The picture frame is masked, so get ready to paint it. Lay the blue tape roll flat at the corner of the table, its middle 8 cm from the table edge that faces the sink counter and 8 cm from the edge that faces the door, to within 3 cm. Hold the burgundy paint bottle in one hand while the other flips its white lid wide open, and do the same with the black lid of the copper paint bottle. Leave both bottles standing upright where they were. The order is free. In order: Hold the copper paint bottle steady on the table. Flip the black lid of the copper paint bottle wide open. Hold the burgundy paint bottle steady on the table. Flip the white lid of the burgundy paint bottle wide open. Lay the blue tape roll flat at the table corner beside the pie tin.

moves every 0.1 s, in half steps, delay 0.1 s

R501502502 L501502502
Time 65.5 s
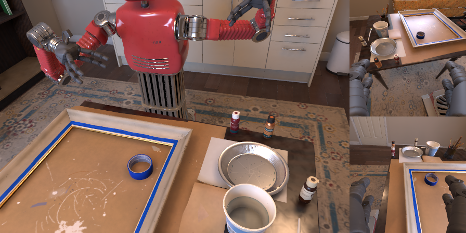C540 R413609458582545464465489407126t518426647i518574647m482574647r482426647e341650521 L560591499456556430415500553126t518574647i518426647m482426647r482574647e592631578

L500502500
L501500497501498502500
L504500489500496504500
L504498482501492506500
L507498474502490508500
L508496467501486511500e504480503
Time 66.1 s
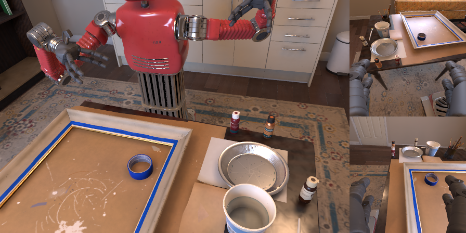C540 R413609458582545464465489407126t518426647i518574647m482574647r482426647e341650521 L561590496457555428413496549126t518574647i518426647m482426647r482574647e593629578

L512498461502484513500e503478505
L515498454501482515500e504478503
L518498446501480515500e505474497
L520500441500476518500e504470503
L520502434501474520500e504466500
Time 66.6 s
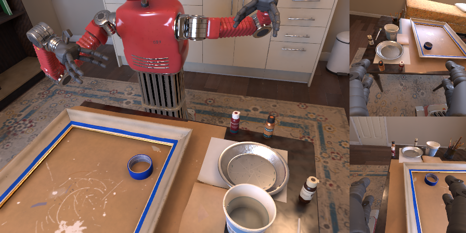C540 R413609458582545464465489407126t518426647i518574647m482574647r482426647e341650521 L565589483463551423407483534126t518574647i518426647m482426647r482574647e593623579

L526504431499472521500e504466500
L529508429496470520500e504466498
L533512428496470520500e504462494
L535516427496472520500e504460494
L537522426495470521500e503456492
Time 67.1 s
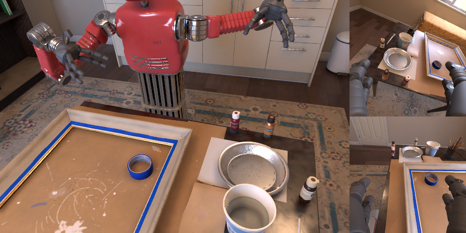C540 R413609458582545464465489407126t518426647i518574647m482574647r482426647e341650521 L572590464473545415406467512126t518574647i518426647m482426647r482574647e594615578

L534526429492472520500e503460492
L535530431492474520500e503458487
R500502500 L535534436491476518500e501456488
L530538440488478517500e500456487
L527542446488482517500e501456484
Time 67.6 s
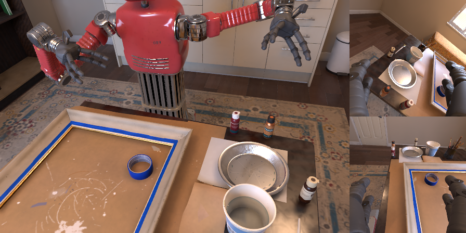C540 R413609458582545464465489407126t518426647i518574647m482574647r482426647e341650521 L582598443489536407415448490126t518574647i518426647m482426647r482574647e595602575

L523548453488486517500e500456482
L518552460489490514500e499458480
L509554469489496514500e498460479
L504558478490500516500e497458477
L502560486492504515500e497460477
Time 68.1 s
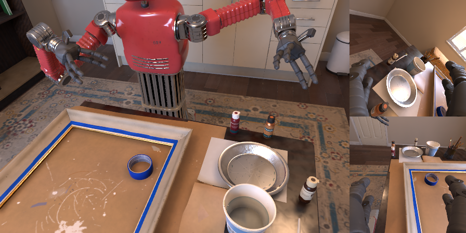C540 R413609458582545464465489407126t518426647i518574647m482574647r482426647e341650521 L587611431492525404425435489126t518574647i518426647m482426647r482574647e595590569

L500558496494508510500e495462476
L504552504493510499500e494462479
L511542513492514488500e491458478
L520534517491516478500e488454477
L524526521489518470500e487454478
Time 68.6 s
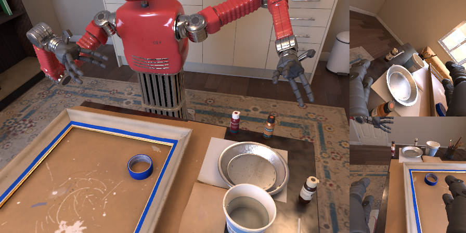C540 R413609458582545464465489407126t518426647i518574647m482574647r482426647e341650521 L588624431482519403424435501126t518574647i518426647m482426647r482574647e593580562

L521520525488518463500e486454476
L519518529488520463500e485456474
L515516530490520467500e487462473
L512514532491520469500e485464474
L508512534492522470500e484466472
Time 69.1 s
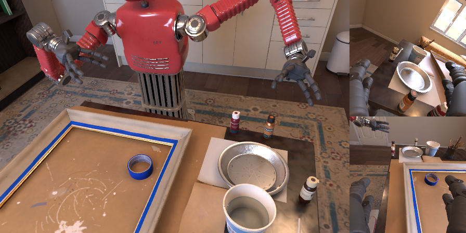C540 R413609458582545464465489407126t518426647i518574647m482574647r482426647e341650521 L593629438470517406410464522126t518574647i518426647m482426647r482574647e589569555

L506512535494522474500e486470471
L504510534495522476500e487472473
L501508533495520478500e487476475
L501506533496518482500e488478477
L502504530496518484500e488482477
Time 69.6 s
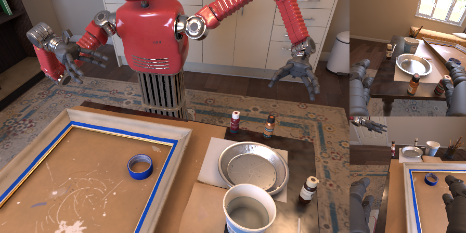C540 R413609458582545464465489407126t518426647i518574647m482574647r482426647e341650521 L594631447458520412410485540126t518574647i518426647m482426647r482574647e587564549

L500504527497516486500e489484479
L499504525499514489500e491486482
L499502521498512492500e493488486
L500502518498510492500e494492487
L498502514497508495500e494494492
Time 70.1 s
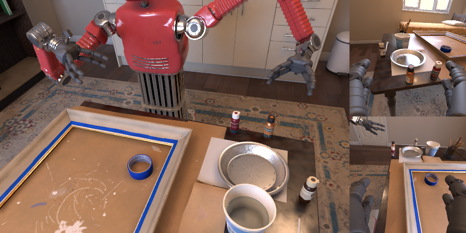C540 R413609458582545464465489407126t518426647i518574647m482574647r482426647e341650521 L593632454447523418416498554126t518574647i518426647m482426647r482574647e584560543

L498502510498506496500e495494494
L500502504
hold
hold
hold
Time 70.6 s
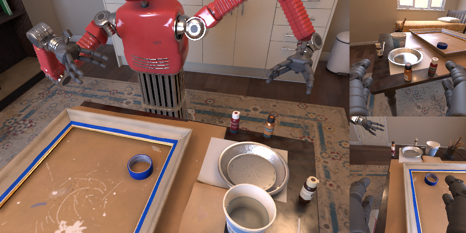C540 R413609458582545464465489407126t518426647i518574647m482574647r482426647e341650521 L593632456445524420418500557126t518574647i518426647m482426647r482574647e584560542

hold
L502502504
hold
hold
hold
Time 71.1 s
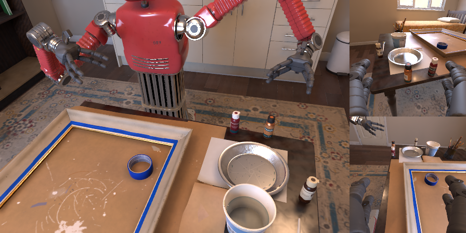C540 R413609458582545464465489407126t518426647i518574647m482574647r482426647e341650521 L593632456445524420418500557126t518574647i518426647m482426647r482574647e584560542

hold
hold
hold
hold
hold
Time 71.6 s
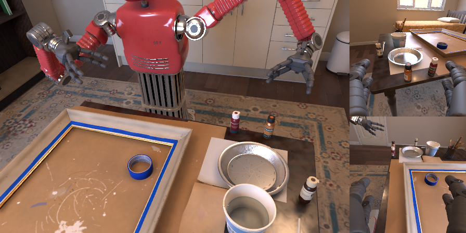C540 R413609458582545464465489407126t518426647i518574647m482574647r482426647e341650521 L593632456445524420418500557126t518574647i518426647m482426647r482574647e584560542

hold
hold
hold
hold
Rt500503500i500498500m500498500r500502500 L487526484t500497500i500503500m500503500r500497500
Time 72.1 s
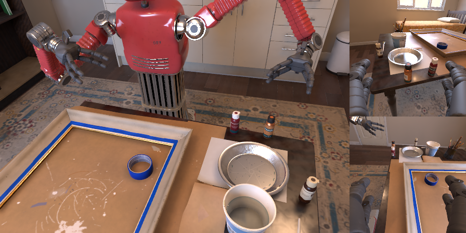C540 R413609458582545464465489407126t518426647i518574647m482574647r482426647e341650521 L593632456445524420418500557126t518574647i518426647m482426647r482574647e584560542

Rt500506500i500494500m500494500r500506500 L473552464t500494500i500506500m500506500r500494500
Rt500509500i500491500m500491500r500509500 L467568452t500491500i500509500m500509500r500491500
Rt500510500i500490500m500490500r500510500 L465570448t500490500i500510500m500510500r500490500
Rt500509500i500490500m500490500r500510500 L469562455t500491500i500511500m500511500r500489500
Rt500507500i500489500m500489500r500511500 L478546469t500493500i500511500m500511500r500489500
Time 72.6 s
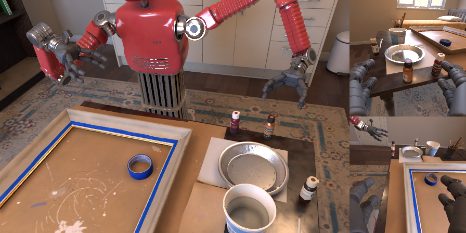C540 R413609458582545464465489407109t518438647i518563647m482563647r482437647e341650521 L585647445445524420418500557109t518563647i518437647m482437647r482563647e590571535

Rt500505500i500489500m500489500r500511500 L487524484t500495500i500511500m500511500r500489500
Rt500505500i500489500m500489500r500511500 Lt500495500i500511500m500511500r500489500
Rt500506500i500489500m500489500r500511500 Lt500494500i500510500m500510500r500490500
Rt500507500i500489500m500489500r500511500 L501502502t500492500i500504500m500504500r500496500
Rt500508500i500489500m500489500r500511500 L501502502501500502500t500492500i500504500m500504500r500496500
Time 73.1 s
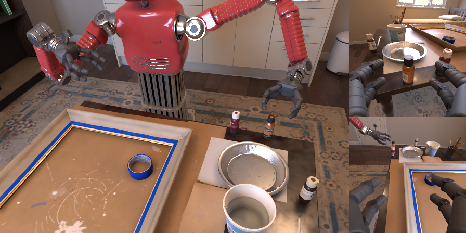C540 R413609458582545464465489407083t518447647i518546647m482546647r482454647e341650521 L583651442445524420418500557084t518553647i518453647m482453647r482547647e591573534

Rt500509500i500496500m500496500r500504500 Lt500501500i500505500m500505500r500495500
Rt500509500i500495500m500495500r500505500 L500502500500500500500t500490500i500523497m500523497r500477497
R502502504t500509500 Lt500500499i500501500m500501500r500499500
Rt500499499 Lt500497499i500495500m500495500r500505500
Rt500508499i500484497m500484497r500516497 Lt500497500i500492501m500492501r500508501
